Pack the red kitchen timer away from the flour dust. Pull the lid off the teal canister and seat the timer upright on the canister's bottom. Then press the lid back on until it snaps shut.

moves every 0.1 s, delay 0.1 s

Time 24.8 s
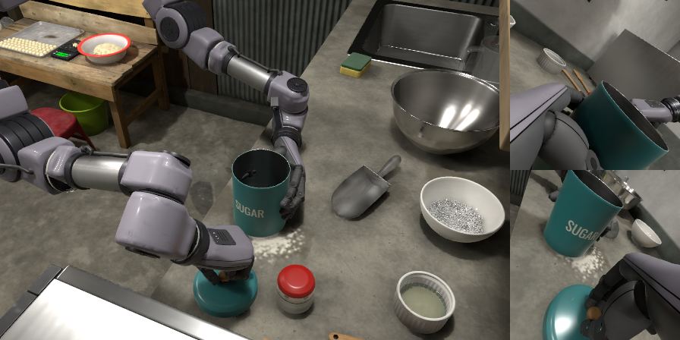C542 R488651355500600500585500553014t514528624i521556625m505559625r488543556l472540551e405609386 L504643396431519430429500571096t515509624i526392622m505394625r484394622l461402605e459601487

Rt500497499i501506500m500505500 Li501520505r499509502
Rt501494499i501513499m500509499r500498505l500499504 Li501520505r499509501
Rt501493500i502516499m500512499r500499505 Li501520505m500523501r499509501l500502501
Rt500497501i501510500m500507500r500499505l500499504 Li501520505r499508502l500502501
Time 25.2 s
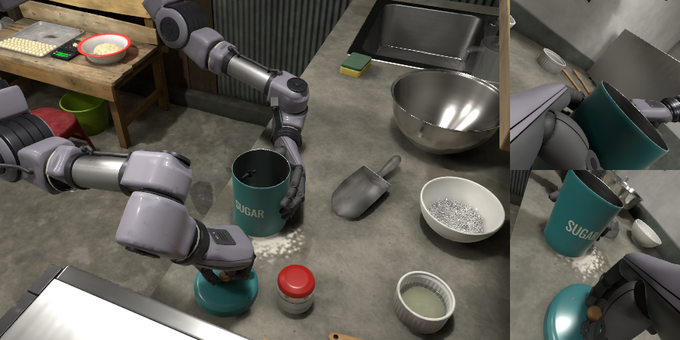C542 R488651355500600500585500553022t515526624i522562625m505564625r488542557l472540552e405609386 L504643396431519430429500571096t515509624i526392622m505394625r484395622l461402605e459601487

Rt500501501i500502501m500502501r500499505l500499504 Li501520505r499509502l500502501
Rr500499505l500499504 Li501520505m500523500r499509502l500502501
R500492500t500496500i500503500m500504500 Li501520505r499509502l500502501
R500478500t500492500i501508500m500508500l500499502 Li501520505r499509502l500502501
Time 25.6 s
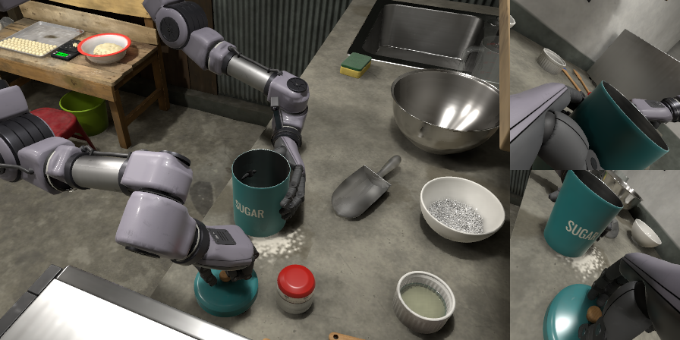C542 R489651355500600500585500553032t515524625i523570626m505570626r489540564l473538558e405609386 L504643396431519430429500571096t515509624i526392622m505394625r484395622l461402605e459601487

R503467499500502500500t500489500i501511500m500511500 Li501520505r499509502l500502501
R508462498500505500500t500488500i501511500m500511500 Li501520505r499509502l500502501
R514469498500510500500t500488500i501511500m500511500 Li501519505r499509502l499502501
R520483497500515500500t500488500i501511500m500511500 Li501519505r499509502l499502501
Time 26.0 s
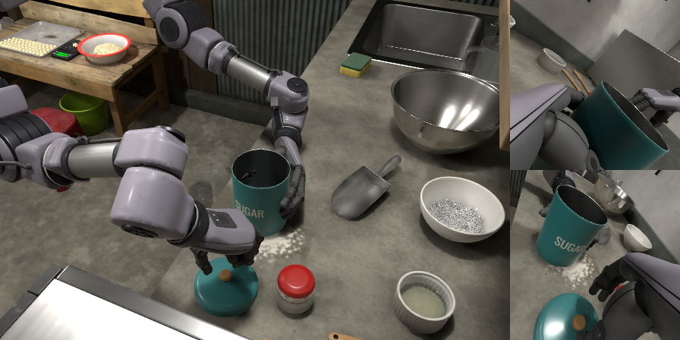C542 R490639354500600500586500550054t515513625i524581626m505582626r489540566l473537559e406608385 L504643396431519430429500571096t515509624i526392622m505394625r484395622l461402605e459601487

R523497496500517501500t500491500i501508500m500508500 Li501519505r499509502l499502501
R523501495500518500500 L500500500i501520505r499509502l499502501
R524501495500518500500 Li501520505r499509502l499502501
R524501496500518500500 Li501520505r499509502l499502501
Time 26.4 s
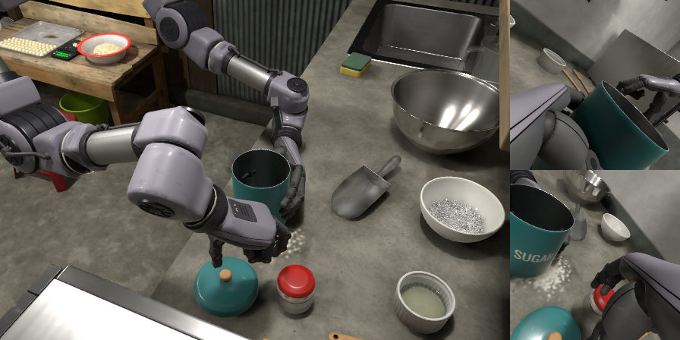C542 R499635353499600500596501529077t515501625i525592626m505593626r489540566l473537559e413605388 L504643396431519430429500571096t515509624i526391622m505394625r484395622l461402605e459601487

R524501496499518500500 Li501519505r499509502l499502501
R523502495499518500500 Li501519505r499509502l499502501
R524502495499519499500 Li501519505r499509502l499502501
R524501495499519499500 Li501519505r499509502l499502501
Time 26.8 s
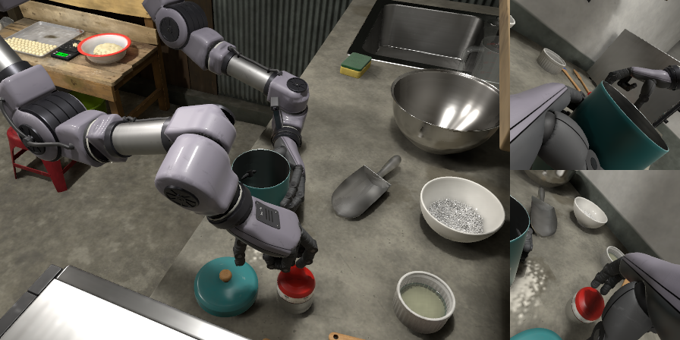C542 R508635351499600501600501504078t515500625i525593626m505593626r489540566l473537559e420602392 L504643396431519430429500571096t515509624i526391622m505394625r484395622l461402605e459601487

R521502496499516500500 Li501519505r499509502l499502501
R516501497499512500500 Lt503449500i501519505r499509502l499502501
R510500498499507500500 Li501519505r499509502l499502501
Li501519505r499509502l499502501
